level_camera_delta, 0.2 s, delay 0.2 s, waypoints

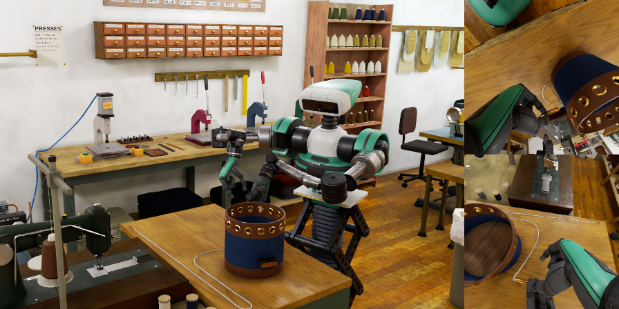R 35 632 1838, 50 85 -18, -86 44 -26, 25, tips 15 20 124, 15 77 125, 6 44 74, -10 41 66, -22 39 59. L 81 675 1850, -63 9 -77, -3 -100 -9, 0, tips 16 -37 124, 16 -56 125, 7 -45 63, -10 -43 56, -22 -42 51. Base. Camera 1708, 0 25 97, 100 -2 0

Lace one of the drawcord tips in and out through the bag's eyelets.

R484491502499504501489t500509499i501487499m500500499r500500499l501499499 L501492491540472512500t502491497i502509497m500500500r500500500l501501501 B500500500
